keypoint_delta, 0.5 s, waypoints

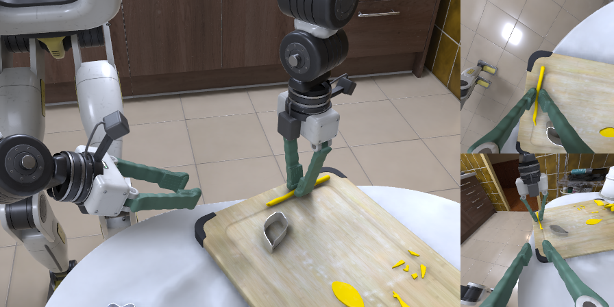R -64 524 598, 75 50 43, 50 0 -87, 25. L 123 592 692, 1 100 0, 53 -1 -85, 5. Camera 1374, 1 61 80, 100 -1 0

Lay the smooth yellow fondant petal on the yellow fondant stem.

R500500500 L400501447500499498497499507
